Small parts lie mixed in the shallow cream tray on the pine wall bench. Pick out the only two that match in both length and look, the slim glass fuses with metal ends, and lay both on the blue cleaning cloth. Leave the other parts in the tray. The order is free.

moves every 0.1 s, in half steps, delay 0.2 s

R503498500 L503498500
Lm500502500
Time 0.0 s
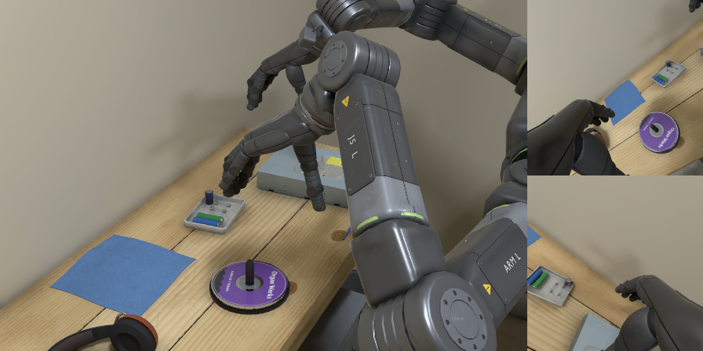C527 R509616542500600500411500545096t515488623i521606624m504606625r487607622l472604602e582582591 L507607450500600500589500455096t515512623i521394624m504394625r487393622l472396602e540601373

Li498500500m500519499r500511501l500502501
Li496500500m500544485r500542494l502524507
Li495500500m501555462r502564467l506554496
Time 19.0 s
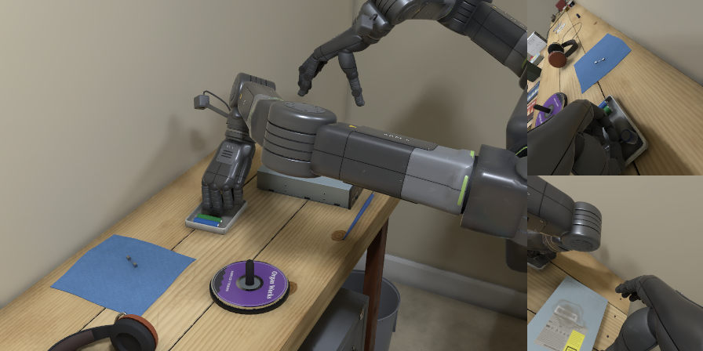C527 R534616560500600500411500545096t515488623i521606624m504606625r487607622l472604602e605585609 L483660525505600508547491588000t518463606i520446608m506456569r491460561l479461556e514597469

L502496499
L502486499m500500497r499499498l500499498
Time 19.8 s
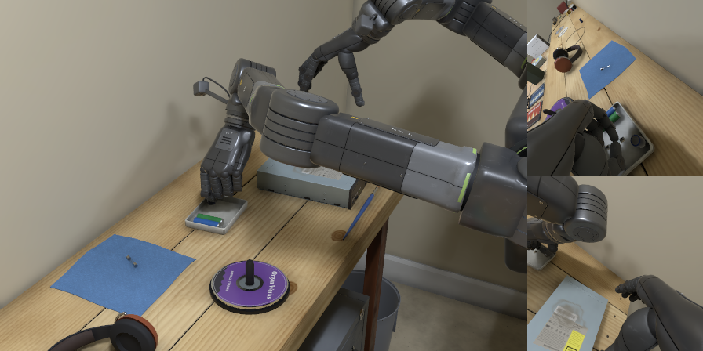C527 R534616560500600500411500545096t515488623i521606624m504606625r487607622l472604602e605585609 L481650522504600508550492586000t518462606i520447608m506456565r490458557l478459552e514591466

L458492412500524507500e485468405
L455498404500526507500e485482402
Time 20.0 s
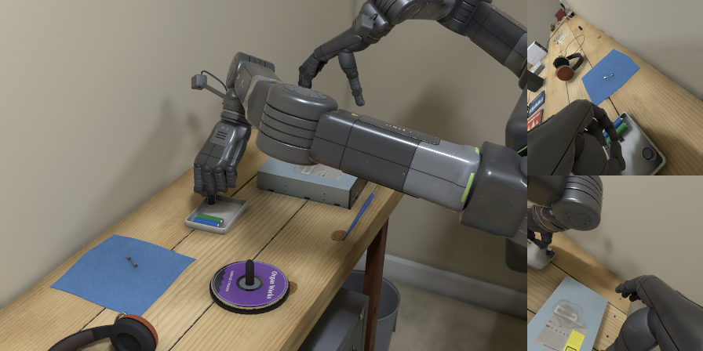C527 R533616560500600500411500545096t515488623i521606624m504606625r487607622l472604602e605585609 L478648517503600508555492583000t518462606i520447608m506456565r490458557l478459552e512586459

L452498401500526507500e490488395
L452498404500526507500e496496396
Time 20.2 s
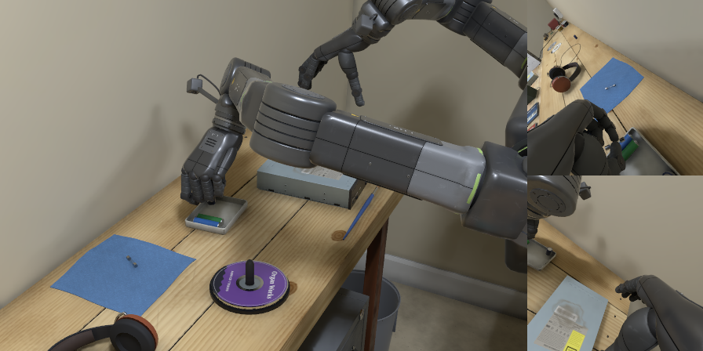C527 R533616560500600500411500545096t515488623i521606624m504606625r487607622l472604602e605585609 L473648507501600508563493578000t518462606i520447608m506456565r490458557l478459552e511584448

L453500403500528507500e499510394
L455498404500528507500i500504497
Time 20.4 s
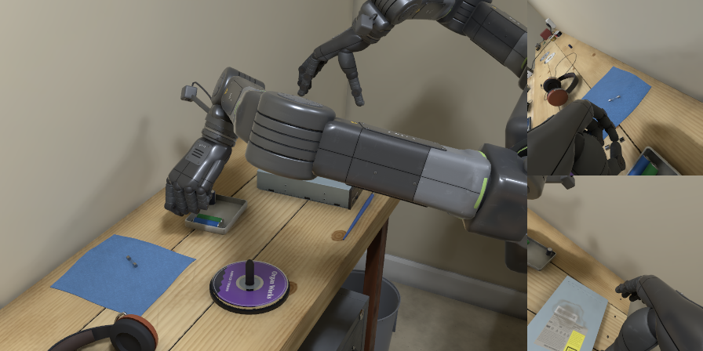C527 R533616560500600500411500545096t515488623i521606624m504606625r487607622l472604602e605585609 L467648495499600508571495570000t518462606i520447608m506456565r490458557l478459552e510583438

L455498404500526507500
L455500409500524507500
